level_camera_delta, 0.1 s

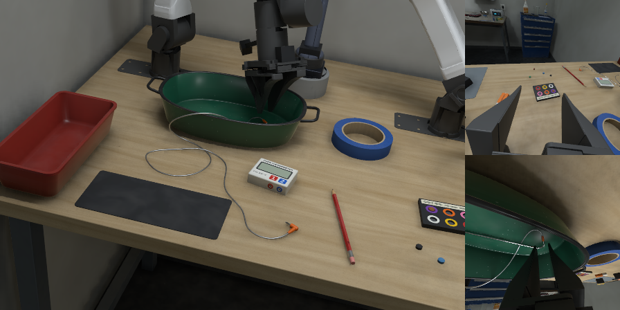R 118 540 997, 18 91 -38, 88 2 47, 21. L 491 437 830, -47 34 -82, -85 7 51, 75. Camera 579, 6 55 83, 99 -10 0

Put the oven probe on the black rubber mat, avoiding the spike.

R499514501499503500500
